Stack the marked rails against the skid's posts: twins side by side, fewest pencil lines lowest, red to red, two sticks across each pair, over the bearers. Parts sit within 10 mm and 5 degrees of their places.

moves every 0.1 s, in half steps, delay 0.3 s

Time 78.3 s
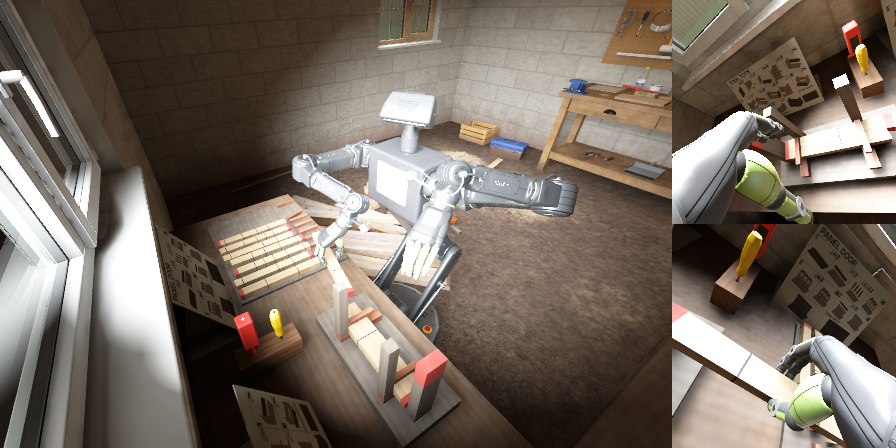C536 R489683451499600499407499464030t515525624i524569625m506569625r490542556l478542551e464629520 L547633395500600500563500578096t515512623i521394624m504394625r487393622l472396602e635607420

B504520509
R505498496 B505531514
B506540518
B507547520
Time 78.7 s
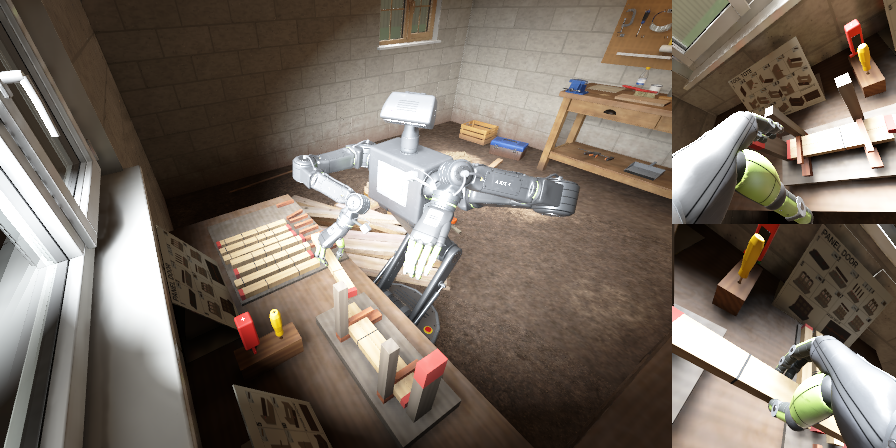C536 R490683449499600499407499463030t514525624i524569625m507570625r490543556l478542551e465629518 L548632394500600500562500578096t515512623i521394624m504394625r487393622l472396602e636607418

B508551522
B508553524
B508553524
B508552523
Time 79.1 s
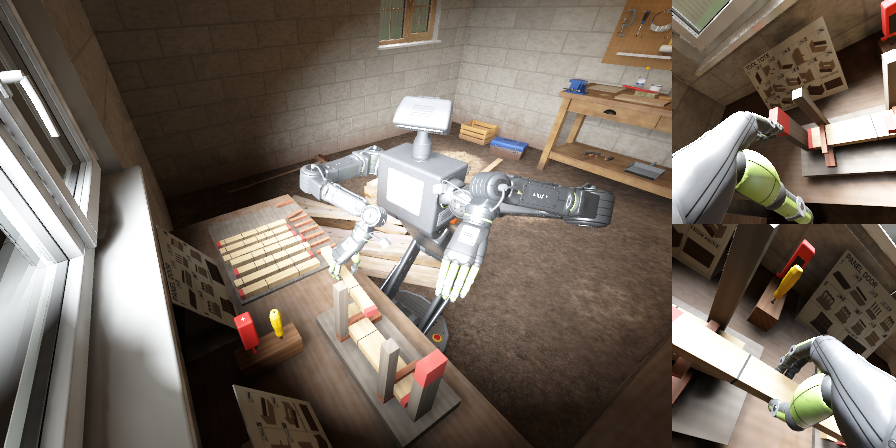C536 R504683427499600499409499458030t514525624i524569625m507570625r490543556l478542551e474629498 L565633375500600500558500582096t515512623i521394624m504394625r487393622l472396602e650607407

B507548521
B506541519
Rt506539483i496479493 B505533515
B504524511
